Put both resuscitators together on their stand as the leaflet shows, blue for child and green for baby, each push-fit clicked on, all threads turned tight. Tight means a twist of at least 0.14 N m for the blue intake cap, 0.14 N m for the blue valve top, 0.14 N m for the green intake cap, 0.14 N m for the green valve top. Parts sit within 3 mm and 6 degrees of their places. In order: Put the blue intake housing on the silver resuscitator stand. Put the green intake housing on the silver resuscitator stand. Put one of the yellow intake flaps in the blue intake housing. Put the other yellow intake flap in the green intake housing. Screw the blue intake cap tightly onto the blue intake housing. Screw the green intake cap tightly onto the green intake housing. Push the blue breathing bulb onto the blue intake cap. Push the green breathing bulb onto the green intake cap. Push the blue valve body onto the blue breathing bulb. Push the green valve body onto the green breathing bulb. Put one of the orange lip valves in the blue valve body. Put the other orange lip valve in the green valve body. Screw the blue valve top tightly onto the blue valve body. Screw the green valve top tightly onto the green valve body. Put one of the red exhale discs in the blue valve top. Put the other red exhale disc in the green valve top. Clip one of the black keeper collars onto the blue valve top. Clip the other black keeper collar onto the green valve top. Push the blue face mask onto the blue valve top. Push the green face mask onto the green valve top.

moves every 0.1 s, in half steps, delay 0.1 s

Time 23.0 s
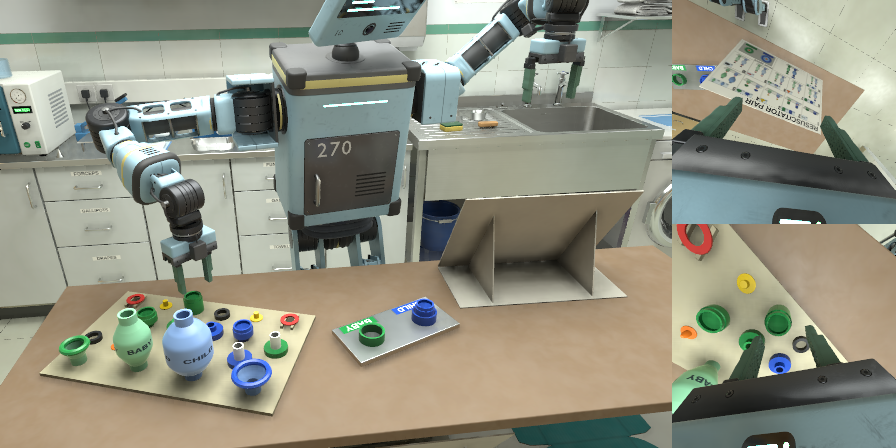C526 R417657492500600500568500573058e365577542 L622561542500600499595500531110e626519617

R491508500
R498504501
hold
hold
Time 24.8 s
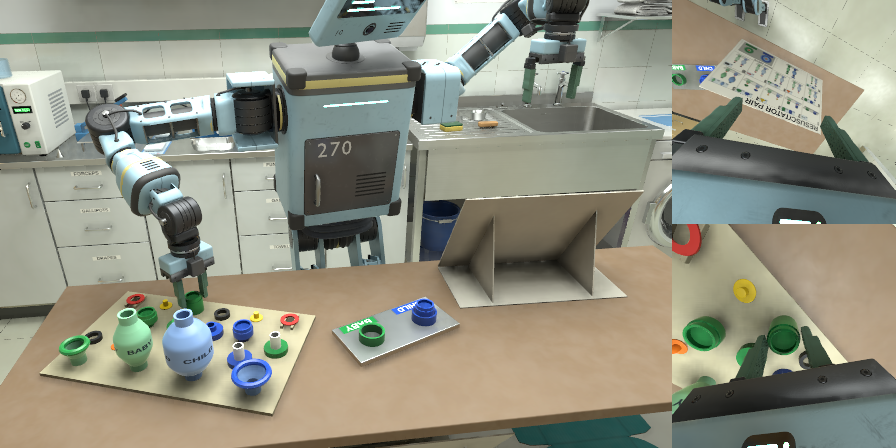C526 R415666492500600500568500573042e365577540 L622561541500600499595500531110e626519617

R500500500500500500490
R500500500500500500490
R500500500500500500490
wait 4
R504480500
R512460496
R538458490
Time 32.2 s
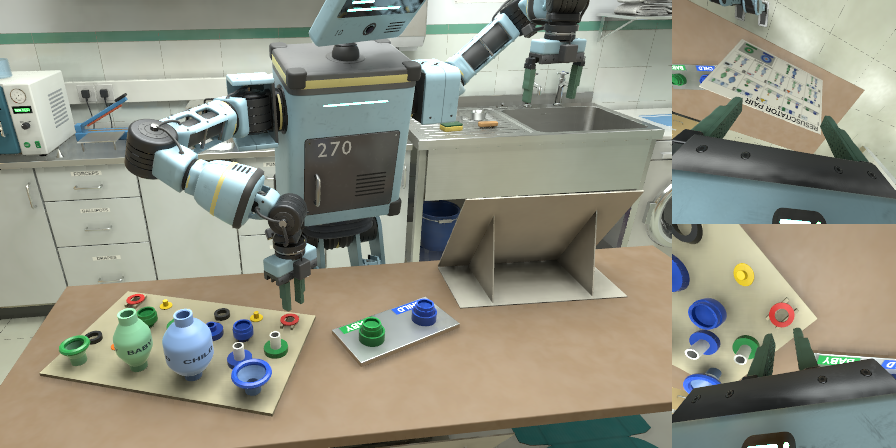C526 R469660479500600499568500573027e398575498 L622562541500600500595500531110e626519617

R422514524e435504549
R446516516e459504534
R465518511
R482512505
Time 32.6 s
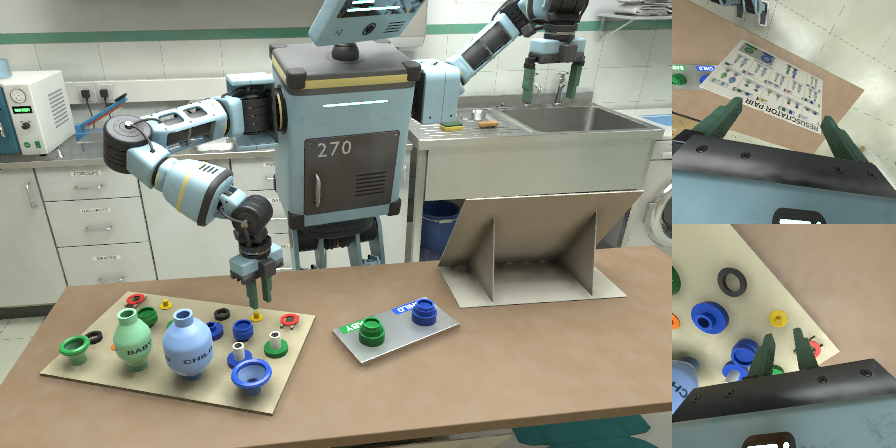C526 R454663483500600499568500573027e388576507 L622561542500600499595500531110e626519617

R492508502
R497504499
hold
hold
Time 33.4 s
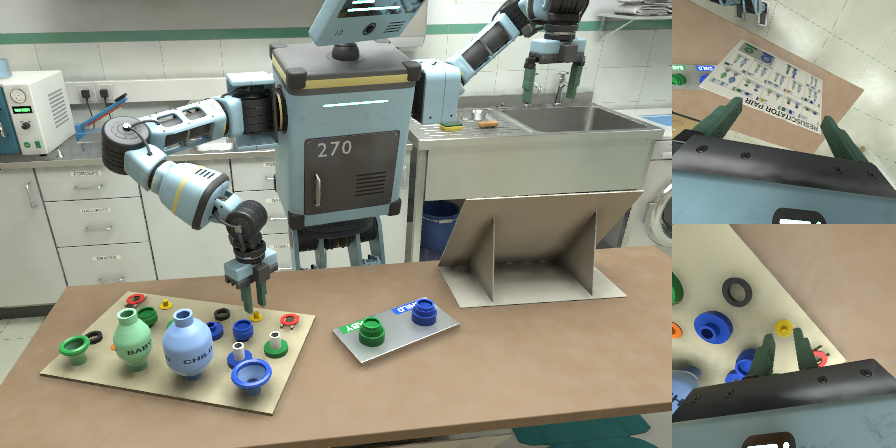C526 R453667484500600499568500573027e388578506 L622561541500600499595500531110e626519617

R502520499
R502514499
R500508500
hold
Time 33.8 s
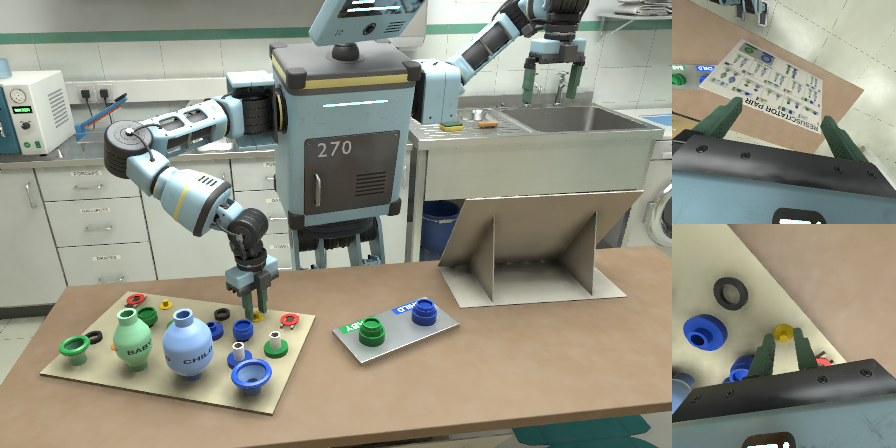C526 R453671484500600499568500573027e389579506 L622561541500600499595500531110e626519617

hold
hold
R500500500500500500482
hold
hold
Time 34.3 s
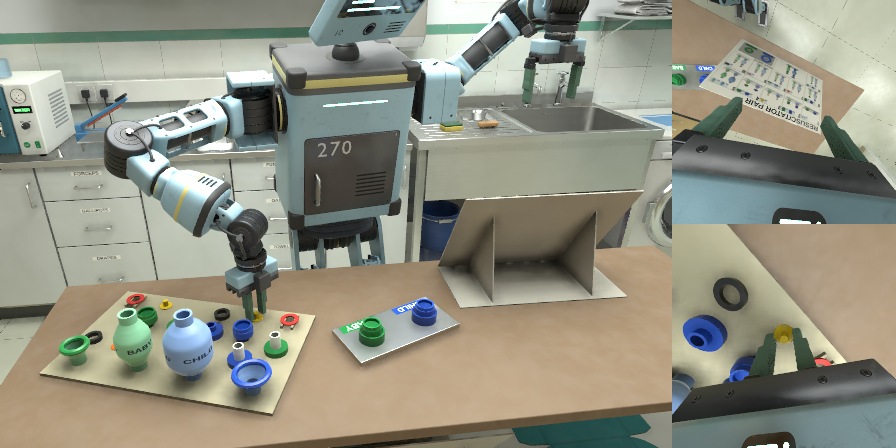C526 R453671484500600499568500573011e389579506 L622561541500600499595500531110e626519617

hold
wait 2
R504480500
R512460501
R538456499
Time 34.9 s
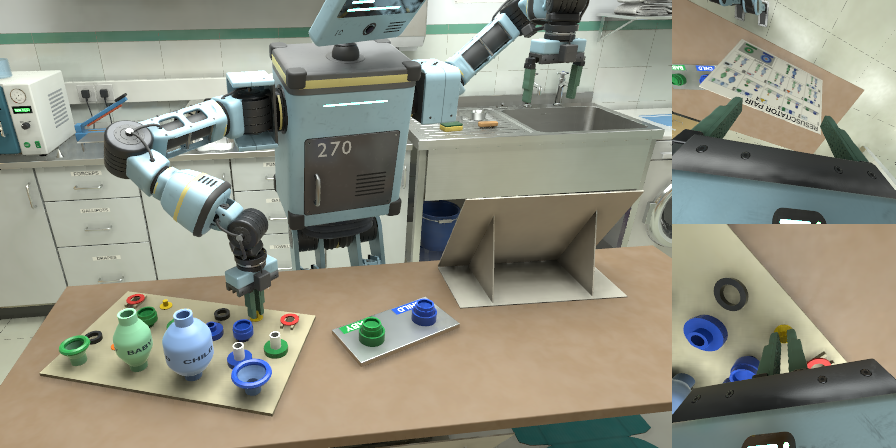C526 R453668484500600499568500573011e388578506 L622561541500600500595500531110e626519617

R569468499e551486459
R595482497e578490442
R610494496
R613500497
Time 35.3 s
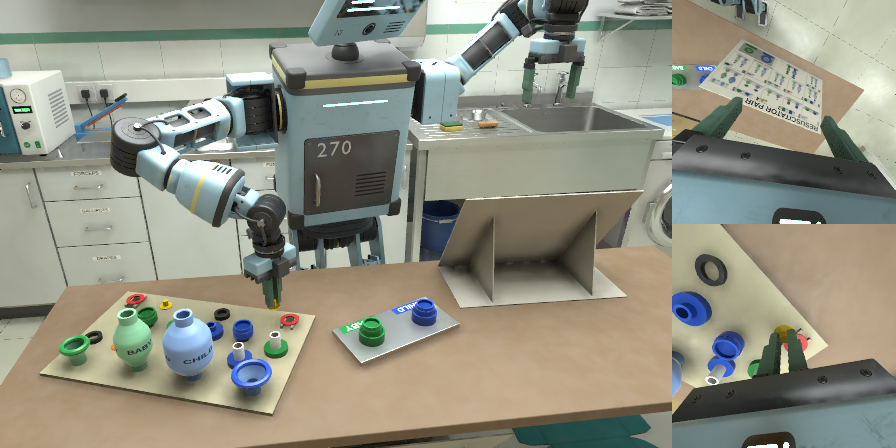C526 R469662483500600499568501573011e403576495 L622561541500600500595500531110e626519617

R614500499
R614498499e608506461
R615494498e610502469
R614488496e607502477
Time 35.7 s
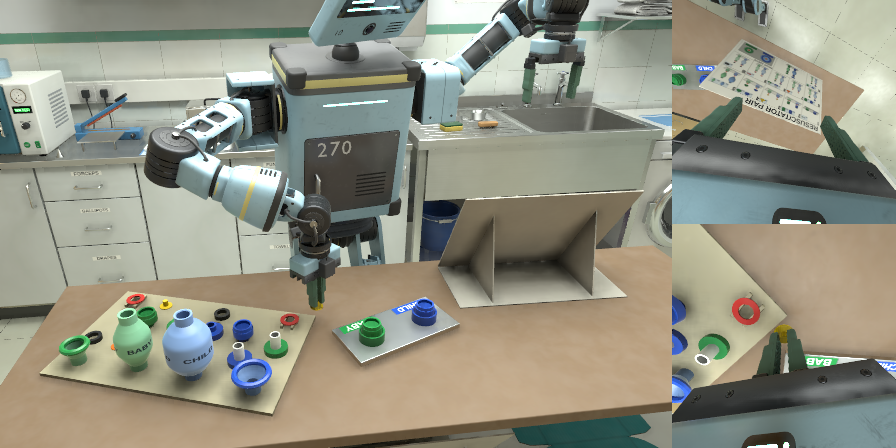C526 R494662482499600500568501573011e426578486 L622561541500600500595500531110e626519617

R613486497e605504487
R614484499e605504494
R613480497e604502501
R611480498e603502509
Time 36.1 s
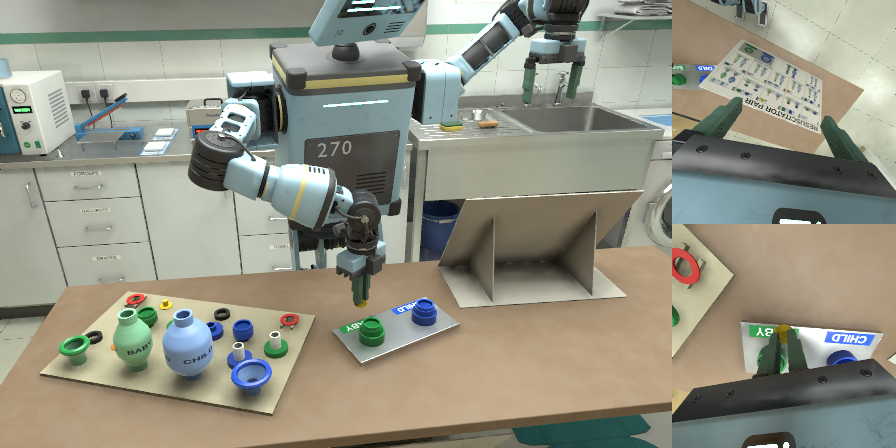C526 R519658481500600499568501573011e449579485 L622561541501600499595500531110e626519617

R608478497e599502515
R598482500e592504518
R583494501e581508522
R560504499
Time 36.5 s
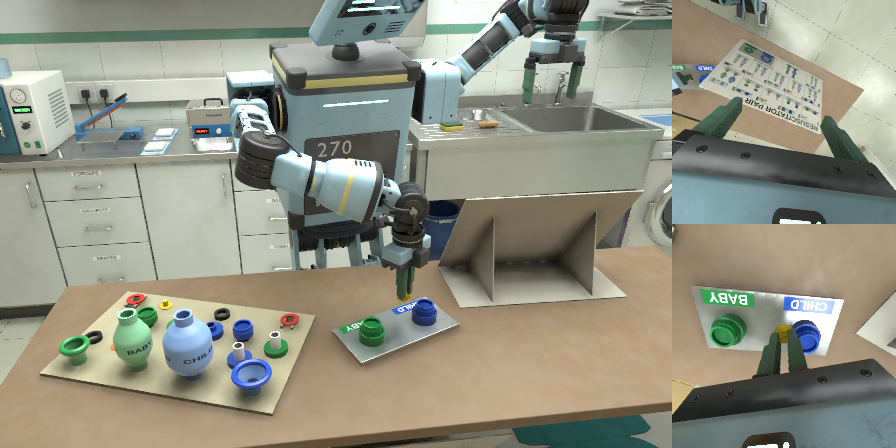C526 R541655481499600500568501573011e469580488 L622562541500600500595500531110e626519617

R538514496
R517518498
R505510497
hold
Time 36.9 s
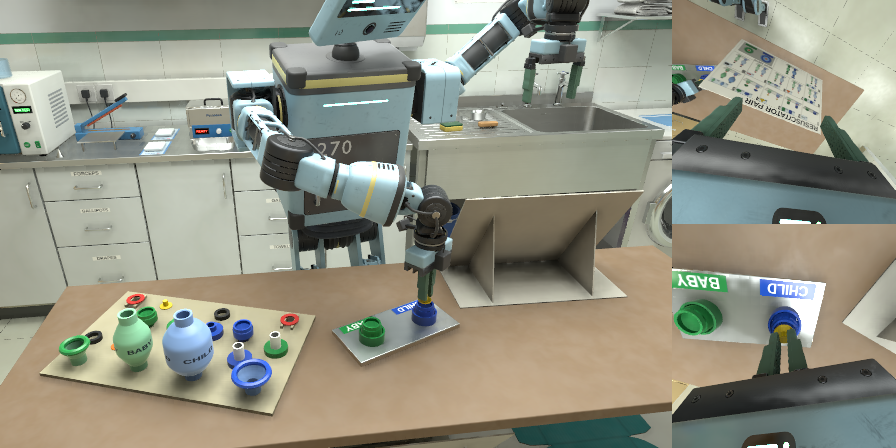C526 R548657480500600500568501573011e475582491 L622562541500600500595500531110e626519617

R500502500
hold
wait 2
R500502500
R500506500
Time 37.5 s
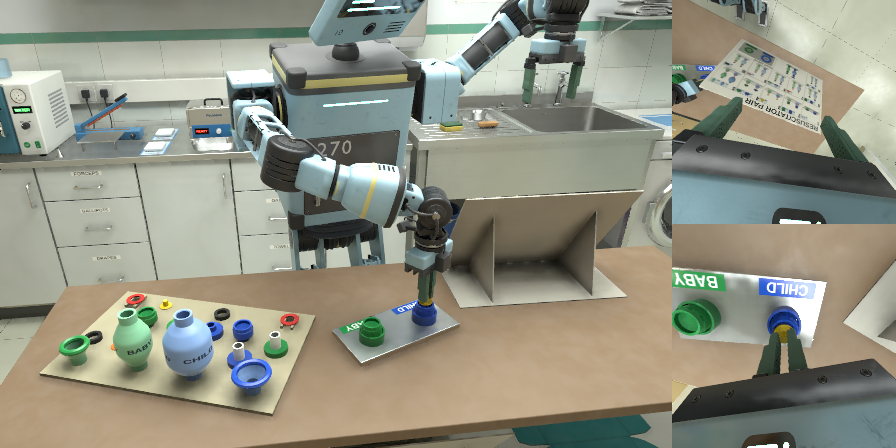C526 R548657480500600499568501573011e475582491 L622561541500600499595500531110e626519617

R499510503
R499510503
R500508500
R500508500
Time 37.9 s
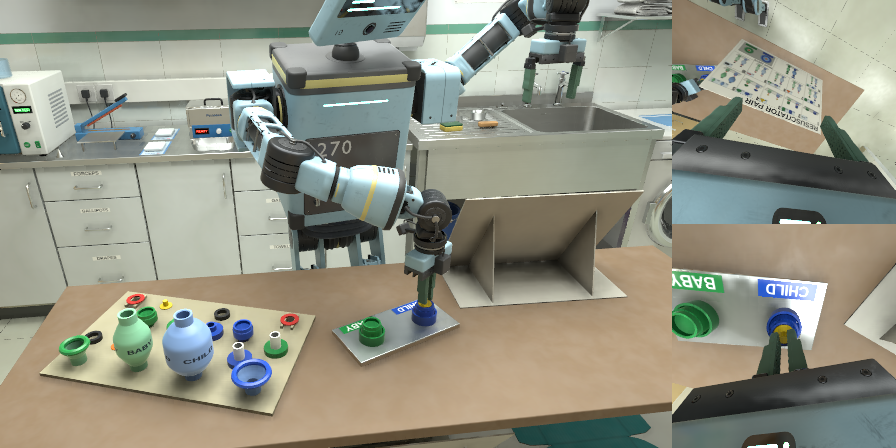C526 R548659480500600499568501573011e475583491 L622561541500600499595500531110e626519617

R500508500
R500506500
hold
R500502500
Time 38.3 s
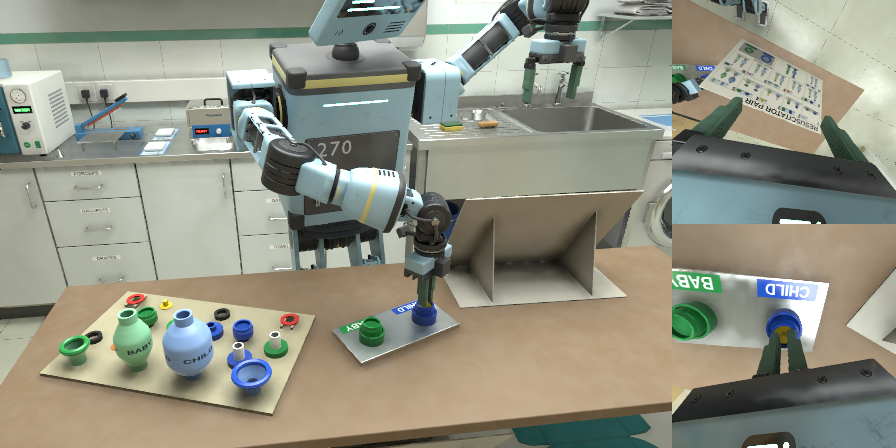C526 R548661480500600499568501573011e475584491 L622561542500600499595500531110e626519617

hold
hold
R500502500500500500511
hold
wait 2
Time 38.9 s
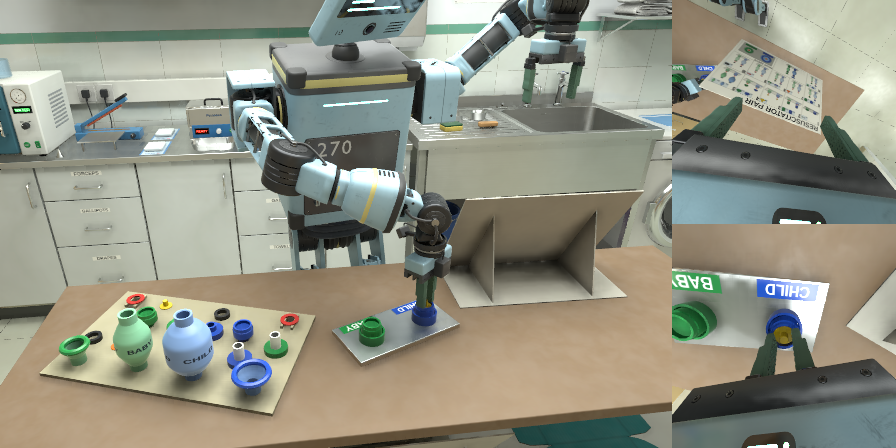C526 R548661480500600499568501573022e475584491 L622562541500600500595500531110e626519617

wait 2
R496478500
R487460500
R457466504
R423486507e427476474
